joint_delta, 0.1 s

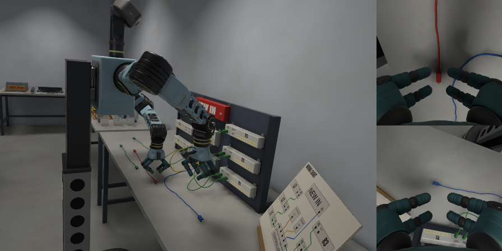R joints 42 106 -73 131 78 -58 -77, 288 -402 173, 2 1 -100, -30 95 0, 24, tips 19 -20 109, 19 20 109, -19 20 109, -19 -20 109. L joints 47 13 -100 102 45 -81 -86, 253 -32 41, -1 -2 -100, 100 -4 -1, 24, tips 19 20 109, 19 -20 109, -19 -20 109, -19 20 109. Torso joints 805. Base. Camera -184 -1214 589, 44 87 -22, 90 -43 9

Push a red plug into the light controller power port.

R500500500500500500500501t500499500i500500500m500500500r500500500 L497500497496494506500499i500500500m500500500r500500500 B500500500
